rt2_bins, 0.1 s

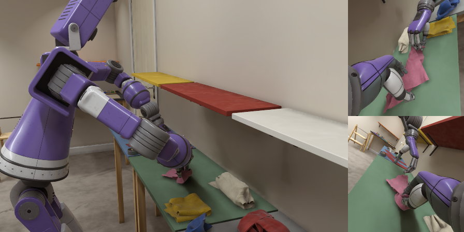R 460 -18 57, 13 33 -93, 35 87 36, 0, tips 14 40 123, 21 54 125, 4 54 125, -13 50 122. L 454 147 90, -5 4 -100, -70 71 7, 60, tips 15 -10 125, 21 -84 125, 4 -84 125, -13 -85 122. Base. Camera 17 -1287 605, 31 93 -22, 95 -32 -2

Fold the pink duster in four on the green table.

0 129 128 128 130 127 127 254 128 128 128 128 128 128 128 128 128 128 128 128 127 125 127 128 127 115 97 128 128 128 128 128 128 128 128 128 128 128 128 128 128 128
